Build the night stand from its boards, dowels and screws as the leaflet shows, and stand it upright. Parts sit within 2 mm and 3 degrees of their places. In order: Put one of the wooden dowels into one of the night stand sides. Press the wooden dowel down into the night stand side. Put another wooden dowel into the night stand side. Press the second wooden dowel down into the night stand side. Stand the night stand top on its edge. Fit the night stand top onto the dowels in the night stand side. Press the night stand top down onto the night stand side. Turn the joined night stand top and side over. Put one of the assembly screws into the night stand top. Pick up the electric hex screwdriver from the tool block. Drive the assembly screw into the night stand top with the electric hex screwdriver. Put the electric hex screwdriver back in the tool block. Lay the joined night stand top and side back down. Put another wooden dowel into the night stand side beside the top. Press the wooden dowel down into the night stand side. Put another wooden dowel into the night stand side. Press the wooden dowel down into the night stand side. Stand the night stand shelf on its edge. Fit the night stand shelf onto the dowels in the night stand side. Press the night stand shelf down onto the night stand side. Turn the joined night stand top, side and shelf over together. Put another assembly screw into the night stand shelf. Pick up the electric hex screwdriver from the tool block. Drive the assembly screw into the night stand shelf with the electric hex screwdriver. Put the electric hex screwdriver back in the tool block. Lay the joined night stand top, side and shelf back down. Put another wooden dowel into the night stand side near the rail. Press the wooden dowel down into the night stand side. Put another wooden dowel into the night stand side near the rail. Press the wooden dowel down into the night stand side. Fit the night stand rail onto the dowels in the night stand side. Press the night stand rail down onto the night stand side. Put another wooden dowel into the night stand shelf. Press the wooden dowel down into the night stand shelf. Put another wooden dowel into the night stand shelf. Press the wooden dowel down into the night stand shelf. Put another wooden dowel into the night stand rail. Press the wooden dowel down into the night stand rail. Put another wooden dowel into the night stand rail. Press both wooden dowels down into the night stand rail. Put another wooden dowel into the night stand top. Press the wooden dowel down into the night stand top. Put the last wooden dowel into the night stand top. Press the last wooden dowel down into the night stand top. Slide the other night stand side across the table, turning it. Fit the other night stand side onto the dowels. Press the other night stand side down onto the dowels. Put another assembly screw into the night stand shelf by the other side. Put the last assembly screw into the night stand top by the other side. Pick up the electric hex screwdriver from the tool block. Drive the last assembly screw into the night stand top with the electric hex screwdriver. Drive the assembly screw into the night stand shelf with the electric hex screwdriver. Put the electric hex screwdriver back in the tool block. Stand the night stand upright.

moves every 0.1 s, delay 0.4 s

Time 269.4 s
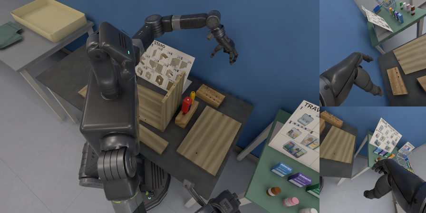C556 R546683266500600500587500549074t515502624i521591625m504591625r488592622l472594608e484695230 L586675445500600500410500544096t515512623i523398626m506394625r491460566l478461559e489644476

hold
hold
hold
hold
hold
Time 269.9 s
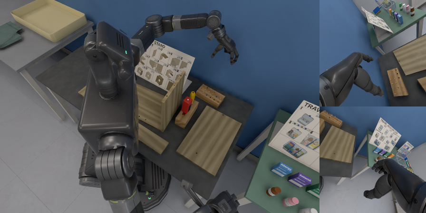C556 R545682266501600500587499549074t515502624i521591625m504591625r488592622l472594608e484695230 L586675445500600500410500544096t515512623i523398626m506394625r491460566l478461559e492644475

hold
hold
hold
hold
hold
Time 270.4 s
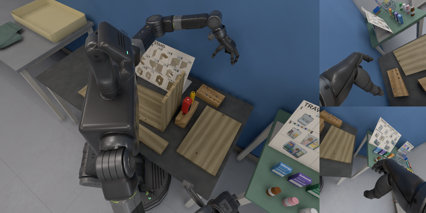C556 R545682266501600500587499549074t515502624i521591625m504591625r488592622l472594608e484695230 L586675445500600500410500544096t515512623i523398625m506394625r491460566l478461559e492644475

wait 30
L500511499500499500500t500491502i500502500m500503500
L501524499500497500500t500485502i500508500m500509500
L502540499500495500500t500484501i500509500m500512500
L502548499500493500500t500488500i500507499m500512500
L502554499500493500500t500490500i500508499m500512500
L502555499500493500500t500488500i500510500m500512500
L503555499500493500500t500485500i500511500m500512500e501514498
L503555498500493499500i500512500m500512500e503514497
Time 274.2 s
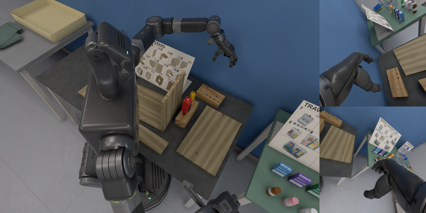C556 R545682266501600500587499549074t515502624i521591625m504591625r488592622l472594608e484695230 L587683445500600500409500541079t515498625i523406626m506402625r491460566l478461559e491647475

L503555498500493499500t500491500i500511500m500512500
L502554498500493500500t500491500i500512500m500512500
L502554499501492500500t500492500i500512500m500511500
L502551499501493500500t500494498i500504499m500504499
L502545498500494499500t500499500i500502500m500502500
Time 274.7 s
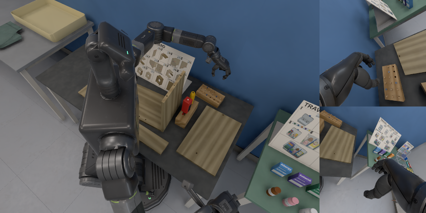C556 R545682266501600500587499548074t515502624i521591625m504591625r488592622l472594608e484695230 L588710444500600500404500530044t515480625i523421626m506421625r491460566l478461559e491654475

L502537499500495499500t500498499i500503499m500502499
L501527500500496499500t501488497i499509498m500507498r499499498l501499498
L500518500t500501500i500501500m501500500r499500500l501500500
L500509500500499500500t501493498i500503499m500503499r500500499l500500499
Lt499506502i501497501m500498501r500500501l500500501
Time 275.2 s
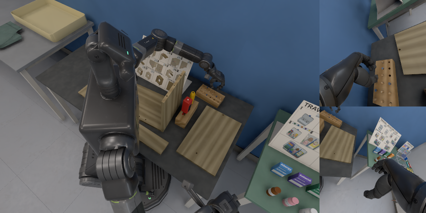C556 R545682266501600500587499549074t515502624i521591625m504591625r488592622l472594608e484695230 L589735444500600500402500518021t515470624i523433625m506434625r491460566l478461559e494664471

Lt500496500i500501500m500502500r500499500l500499500
Lt501490497i499505499m500505498r500500498l500499498
Lt500504501i500499501m500499501r500500501l500500501
Ll500501501
Li501496501
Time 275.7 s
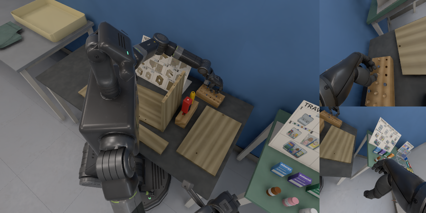C556 R545682266501600500587499549074t515502624i521591625m504591625r488592622l472594608e484695230 L590744444500600500401500515011t516464623i523439624m506438624r490460565l479461559e496668469

hold
hold
hold
hold
L500499501
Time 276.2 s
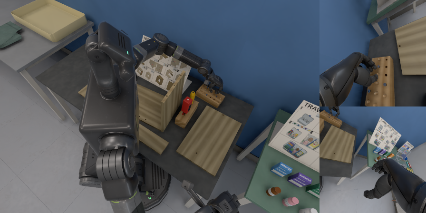C556 R545682266501600500587499549074t515502624i521591625m504591625r488592622l472594608e484695230 L590744444500600500401500515017t515469624i523437625m506437625r490460566l478461559e496668469

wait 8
L499507499t500498500i500502500m500502500
L498514499t500495499m500502499r500500499e503503497
L498517499t500498500m500501500r500500499
L499513500r500500501
L500508500501499500500r500500501
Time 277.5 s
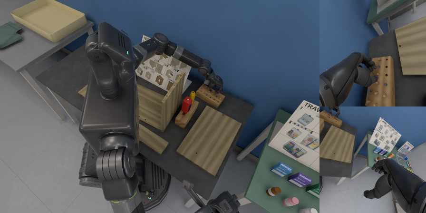C556 R545682266501600500587499549074t515502624i521591625m504591625r488592622l472594608e484695230 L590744444500600500401500515018t515470624i524437625m506437625r490460566l478461559e496668469

Lt500501500
hold
L499499500
hold
Lt500495500i500505500m500505500
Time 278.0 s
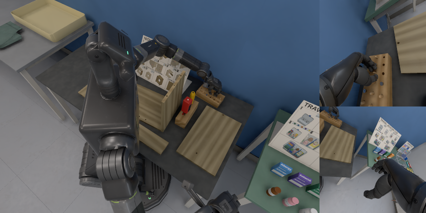C556 R546682266501600500587499548074t515502624i521591625m504591625r488592622l472594608e484695230 L589750444500600500401500515014t515467624i524439625m506438625r490460566l478461559e497670467

hold
Lt500495500m500505500
Lt500496499m500502499r500500499
Lt500499500m500501500
Lt500497499i500502499m500502499
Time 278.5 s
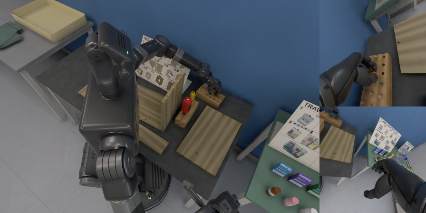C556 R545682266501600500587499549074t515502624i521591625m504591625r488592622l472594608e484695230 L589750444500600501401500514013t515467624i524440625m506439625r490460566l478461559e497670467

Lt500494498i499503499m500504499r500500497l501499498
Li499503499
Lt500497499i500501500m500501499r500500497l501499497
Li500501500r500500497
Ll500500498
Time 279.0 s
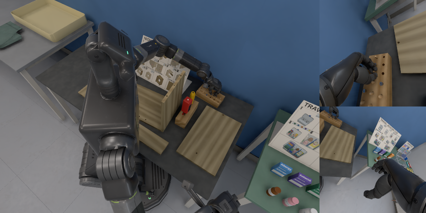C556 R545682266501600500587499549074t515502624i521591625m504591625r488592622l472594608e484695230 L589750444500600501401500514003t515462624i524444625m506444625r490460566l478461559e497670467

Lm500502500r500499498l500500498
hold
Lr500499499
Lr500499499
Lt500498500
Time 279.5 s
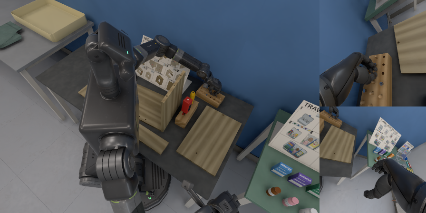C556 R545682266501600500587499549074t515502624i521591625m504591625r488592622l472594608e484695230 L589750444500600501401500514000t515461624i524445625m506445624r490460561l479460556e497670467

hold
Lt500498500m500501500r500500501
Lt500499500l500500501
Lr500501502
Ll500500502
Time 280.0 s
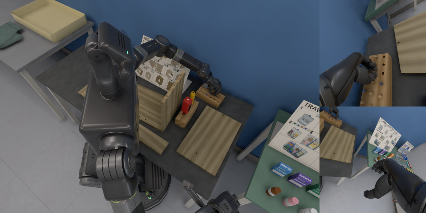C556 R545682266501600500587499549074t515502624i521591625m504591625r488592622l472594608e484695230 L589750444500600501401500514000t515461624i523445625m507445625r490458560l479460554e497670467

Lm500500499r500500502
Lt500500499i500500501
Ll501501501
Lr500500501
Lt500499500i500500499
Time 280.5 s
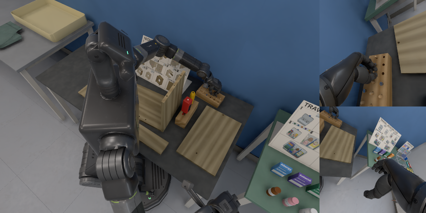C556 R545682266501600500587499549074t515502624i521591625m504591625r488592622l472594608e484695230 L589750444500600501401500514001t515461624i523446625m507445625r490459561l478460555e497670467

L500497500l500500501
L500492500t501498500i500501499
L500485500t501496499m500501500l500500499
L499475500i500502500r499500498l500499498
L497467501499501500500t500497499
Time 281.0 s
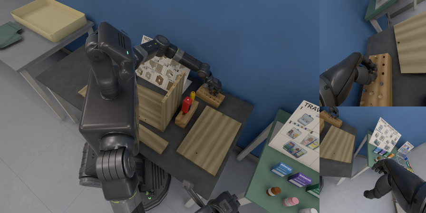C556 R545682266501600500587499549074t515502624i521591625m504591625r488592622l472594608e484695230 L589750444500600501401500514002t515462624i524445626m507445625r490459563l479461557e497670467

L491460502498503500500t500499500
L480458504497507500500i499501499
L467457506496511500500t499500500
L456460509494515500500r500500501l501501501
L450463512492517500500
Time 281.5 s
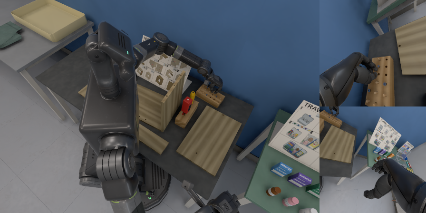C556 R546682266501600500587499549074t515502624i521591625m504591625r488592622l472594608e484695230 L589742444500600500401500514000t516461624i524445625m507445625r490459562l478460556e495666470

L447466514490518499500t501499500i500500501r500500502
L446471515489518498500l500500501
L443477517488518497500
L441483518487516496500m500500501
L439490518486513494500
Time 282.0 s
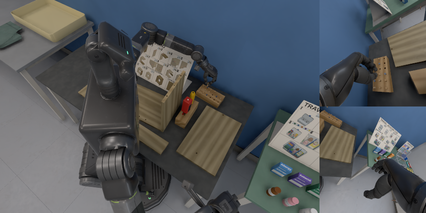C556 R545682266501600500587499549074t515502624i521591625m504591625r488592622l472594608e484695230 L573723447500600493405502532001t515462624i523446625m507445625r490459562l479461557e479656479

L439497517487510493500t499500500
L442503514489506493500m500500499
L452506510492502494500e470484496
L462507507495500496500i500500499e474494496
L467508506497500497500e472504495
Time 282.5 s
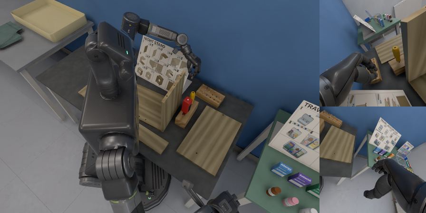C556 R545682266501600500587499549074t515502624i521591625m504591625r488592622l472594608e484695230 L546713454502597474418516555002t516462624i523445626m507445626r490459564l478461558e455644483

L461511505498498497500l501500501e465506492
L452516505499496497500e457508488
L443519504500494498500e448509482
L441521502503494499500e444513476
L441523501505494501500r500501501e442516470
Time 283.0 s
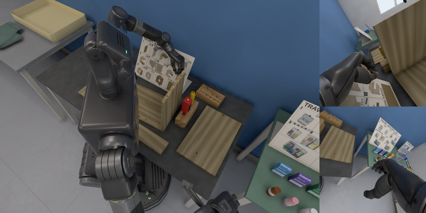C556 R545682266501600500587499549074t515502624i521591625m504591625r488592622l472594608e484695230 L524715459510592463423531556002t515462624i523445625m507445625r490459564l478461558e439637481

L444523500507494502500e444517465
L445525500509493503500e451511464
L446527501511494505500
L446528502512495507500
L447528503512496508500
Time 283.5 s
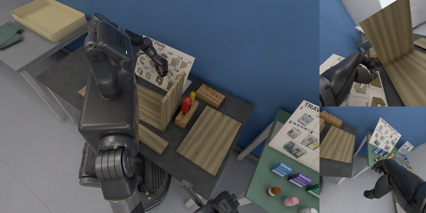C556 R545682266501600500587499549074t515502624i521591625m504591625r488592622l472594608e484695230 L498724461516593466419532549002t515462624i523445625m507445625r490459564l479461558e415643472

L451528504512496508500e483489482
L456526505512497508500e489488488
L464524504510498507500
L471522504508499506500
L482519503505500504500
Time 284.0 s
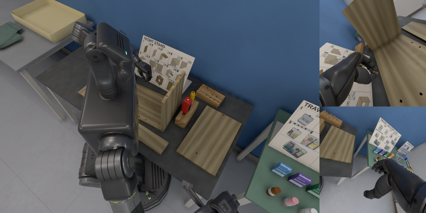C556 R545682266501600500587499548074t515502624i521591625m504591625r488592622l472594608e485695230 L472737463511598484413517546002t515462624i523445625m507445625r490460565l479461558e397644458

L492513501503500503500
L499508500
hold
L501500500
hold
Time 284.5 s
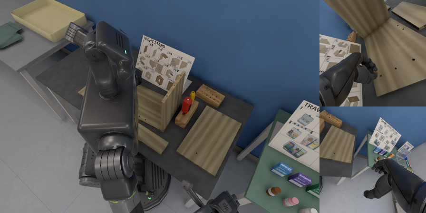C556 R545682266501600500587499549074t515502624i521591625m504591625r488592622l472594608e484695230 L454749465502600499410502544002t515462624i523445625m507445625r490460565l479461558e393642453

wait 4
L502499499
hold
hold
L501500500
hold
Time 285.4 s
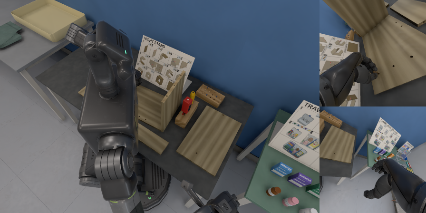C556 R545682266501600500587499549074t515502624i521591625m504591625r488592622l472594608e484695230 L454751466500600500410500544002t515462624i523445625m507445625r490460565l479461558e393643454

hold
L501499500
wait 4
L501500500
L501502500499500501500
L501503501
L501504501499500501500
L500503500499500501500
L500503500
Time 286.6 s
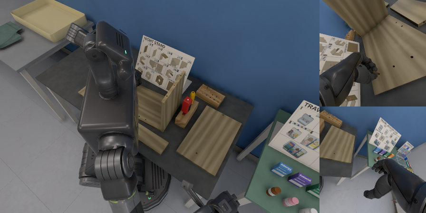C556 R545682266501600500587499549074t515502624i521591625m504591625r488592622l472594608e484695230 L454751466500600500410500544002t515462624i523445625m507445625r490460565l479461558e393643454

L500503500
L501504500
L501504499
L501503500
L501502500
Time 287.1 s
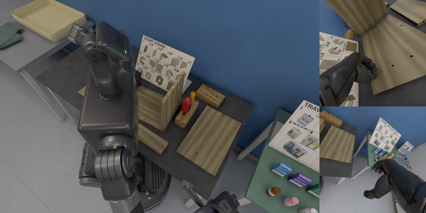C556 R545682266501600500587499549074t515502624i521591625m504591625r488592622l472594608e484695230 L454753466499600499410500544002t515462624i523445625m507445625r490460565l479461558e394645455

hold
hold
hold
hold
hold
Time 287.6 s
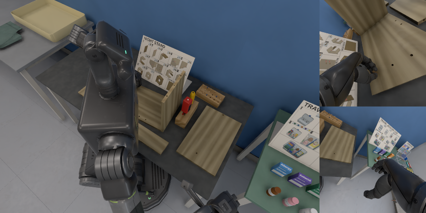C556 R545682266501600500587499549074t515502624i521591625m504591625r488592622l472594608e484695230 L454755466499600499410500544002t515462624i523445625m507445625r490460565l479461558e395646455

hold
Lt500501500i500499500m500499500
Lt500502500i500498500m500498500
Lt500503500i500497500m500497500
Lt500504500i500496500m500496500
Lt500505500i500495500m500495500r500500501
Ll500500501
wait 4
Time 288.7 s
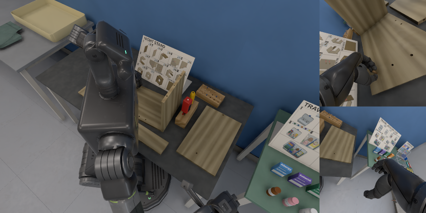C556 R545682266501600500587499549074t515502624i521591625m504591625r488592622l472594608e484695230 L454755466499600499410500544013t515467624i523439625m507439625r490460565l479461559e395647455

L501495500
L500490500501500499500
L499486502
L497487504501500499500
L496493507
L495501508e499501499
L496507506
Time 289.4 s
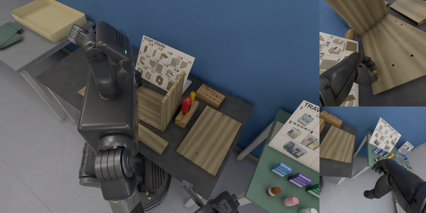C556 R545682266501600500587499549074t515502624i521591625m504591625r488592622l472594608e484695230 L454753466499600499410500544016t515469624i523438625m507438625r490460566l479461559e394645455

L498510503
L499511502i500501500
L499511502
hold
Li500500501
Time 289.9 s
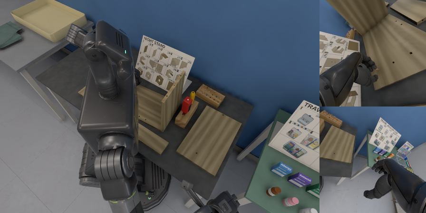C556 R545682266501600500587499549074t515502624i521591625m504591625r488592622l472594608e484695230 L452752469500600499410501544016t515469624i524437625m507438625r490460566l479461559e393644454

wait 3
Li500499501
hold
hold
Li500499502
L498505502t500501500i500498502m500499501
L498499502m500499500
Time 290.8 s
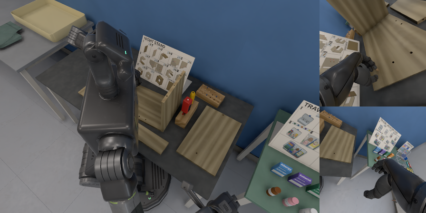C556 R545682266501600500587499549074t515502624i521591625m504591625r488592622l472594608e484695230 L452753468501600499410502544016t515469624i524438625m507438625r490460566l479461559e393647454

L500490504i500497501
L504478508498499501500i500498500
L511467516494497501500i500500499
L517461526489496502500i500501499e517480518
L523458534486494503500i500501499e524481524
L527456535485494504500e524488523
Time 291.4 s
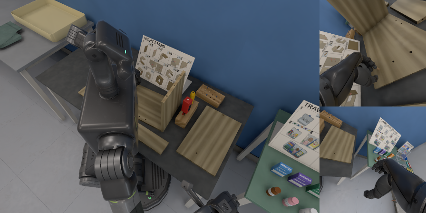C556 R545682266501600500587499549074t515502624i521591625m504591625r488592622l472594608e484695230 L452751470500600499410501544018t515470624i524436627m507437625r490460566l479461559e393645453

L530454532485494505500e520496519
L532452526486494507500e518499516
L535452519488494508500e520495516
L538453512490494509500e523488516
L541454505492494510500e524483515
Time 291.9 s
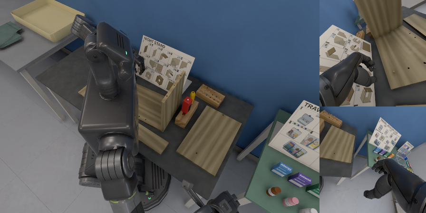C556 R545682266501600500587499548074t515502624i521591625m504591625r488592622l472594608e485695230 L461732482497598480407504536018t515469624i524437625m507437625r490460566l479461559e400637461

L544457499493494511500
L547461493495493511500
L550465487498492512500
L552470482500492512500
L553475478502492512500
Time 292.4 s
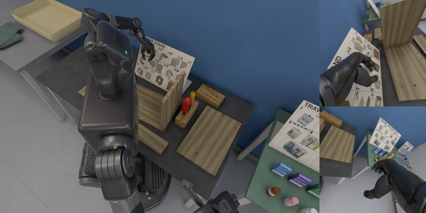C556 R545682266501600500587499548074t515502624i521591625m504591625r488592622l472594608e484695230 L478710489486592463404496527018t515469624i524437625m507437625r490460566l479461559e411633469

L554480475504490512500
L555486473506489511500
L556491472507489510500
L556497471509488509500
L555503471510487507500
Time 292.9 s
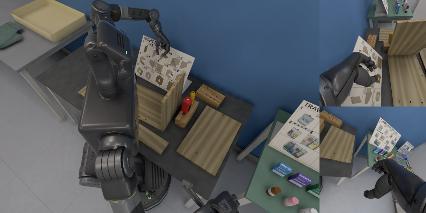C556 R545682266501600500587499548074t515502624i521591625m504591625r488592622l472594608e484695230 L501695481473587459404478514018t515469624i524437625m507437625r490460566l479461559e423627475

L555509472511486506500
L554515474512486504500
L553520476513486502500
L551525479514486500500
L548530483514486499500
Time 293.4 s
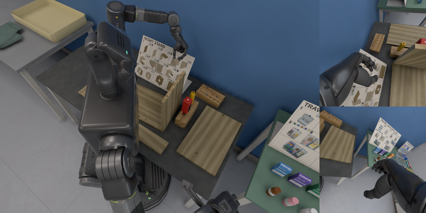C556 R545682266501600500587499548074t515502624i521591625m504591625r488592622l472594608e484695230 L527693468467588465408462492018t515469624i524437625m507437625r490460566l479461559e441630481

L546536486514487497500
L542540491514488495500
L540544496513488493500
L535547501512489491500
L530549506511491491500
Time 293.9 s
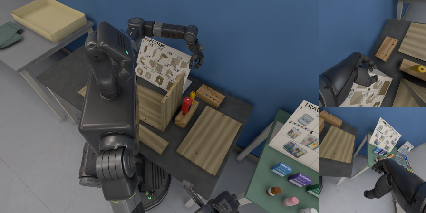C556 R545682266501600500587499549074t515502624i521591625m504591625r488592622l472594608e484695230 L552705458472593477414465463018t515469624i524437625m507437625r490460566l479461559e466652482

L525549510510493490500
L520546512508494491500
L515540513506496491500
L511533512504497493500
L507524510503498495500
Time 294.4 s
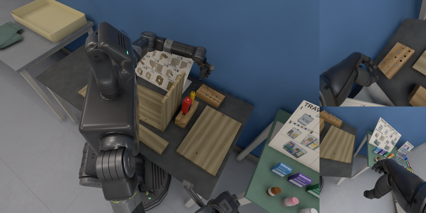C556 R545682266501600500587499548074t515502624i521591625m504591625r488592622l472594608e484695230 L570726458487599492419485444018t515469624i524437625m507437625r490460566l479461559e481668475

L504516507502498497500
L501507504502499498500
L500502501
hold
hold
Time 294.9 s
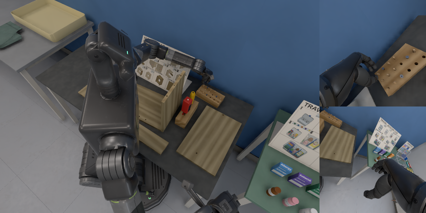C556 R545682266501600500587499548074t515502624i521591625m504591625r488592622l472594608e484695230 L577743463499600499422498438018t515469624i524437625m507437625r490460566l479461559e483677471

hold
hold
hold
L499499500
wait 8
L499506500t500499500i500501500
L499513500t501494498i500503499m500502499r500500499l500500499
L499517500t500499500i500502500m500501500r500500501l501500500
L499514500t500497500i500501500r500499500
L499508500t500495499i500502499m500502499r500499498l500500498
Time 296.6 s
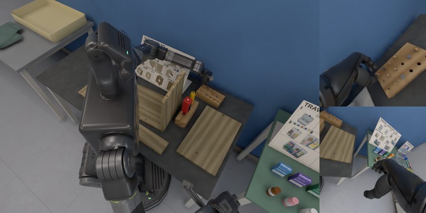C556 R545682266501600500587499549074t515502624i521591625m504591625r488592622l472594608e484695230 L577744464500600500422500438018t515469624i524437625m507437625r490460566l479461559e483678470

Lt500501500i500500501m500500501r501500500l500500501e502498500
Li500499501m500500501r500500501l500500501
Lt500504501
hold
Lt500496501i500506500m500506500
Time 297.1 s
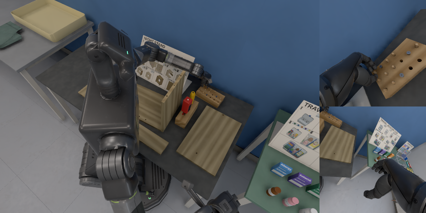C556 R545682266501600500587499549074t515502624i521591625m504591625r488592622l472594608e484695230 L577750464500600500422500438011t515465624i524439625m507438625r490459565l479461559e483681469

Lt500495500
Lt500499499i500503499m500501499
Lt500494498i499504498m499503498r500500499l500500499
Lt500499500i500500499m500501500r500501500l500501500
Lt500499501
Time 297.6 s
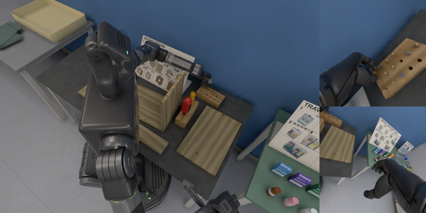C556 R545682266501600500587499549074t515502624i521591625m504591625r488592622l472594608e484695230 L577750464500600500422500437010t515466625i524441626m507441626r490459566l479461560e484680469

Lt500501500i500500501m500499500
Lt501494498i499503499m500503498r500500497l501499498
Lt500499500i500500501m500500501r500499500l500499500
Lt500501501i500499500m500500501
Lt500505501i501495500m500496501l500500501
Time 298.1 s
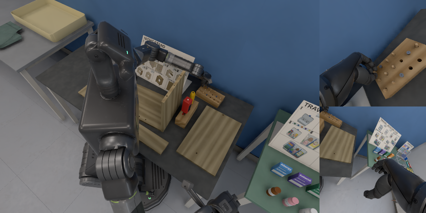C556 R545682266501600500587499549074t515502624i521591625m504591625r488592622l472594608e484695230 L577750464500600500422500437004t515463624i524444625m507444625r490460566l478462560e484680469

Lm500496500
Lt500503500i500497500m500497500
hold
hold
hold
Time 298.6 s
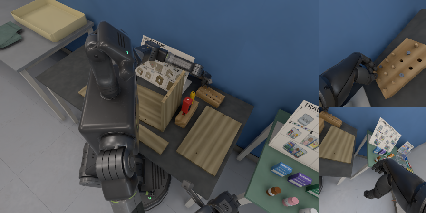C556 R545682266501600500587499549074t515502624i521591625m504591625r488592622l472594608e484695230 L577750464500600500422500437007t515464624i524442625m506442625r490459566l478461560e484680469

Lt500498500i500502500m500501500
Lt500494499m500503499r500500499l500500499
Lt500497500m500503500r500501500l501500500
Lt500498500m500501500
Lt500495498i500503499m500502499r500500499l500500499
Lt500499500i500501500m500501500r500499500l500501500
Lt500496499i500502500m500503499r500500499l500500499
Lt501495498i499502499r500500497l501500497
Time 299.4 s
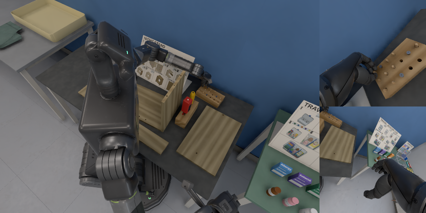C556 R545682266501600500587499549074t515502624i521591625m504591625r488592622l472594608e484695230 L577750464500600500422500437005t515462624i524442625m506443625r490460566l479461559e484680469

Lm500503499
Li500502499r500500497
Lt500496499r500500497l500500498
Ll500500498
Lr500500497l500499498
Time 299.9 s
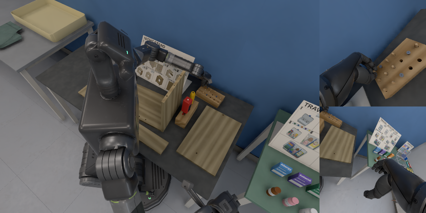C556 R545682266501600500587499549074t515502624i521591625m504591625r488592622l472594608e484695230 L577750464500600500422500438000t515460624i524444625m506445625r490460564l479461558e484680469

Lr500499498l500499498
hold
hold
Lr499499499l500499499
hold
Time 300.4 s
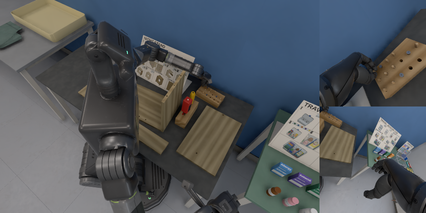C556 R545682266501600500587499549074t515502624i521591625m504591625r488592622l472594608e484695230 L577750464500600500422500437000t515459623i524444625m507446624r490460560l479461554e484680469

hold
hold
hold
hold
hold
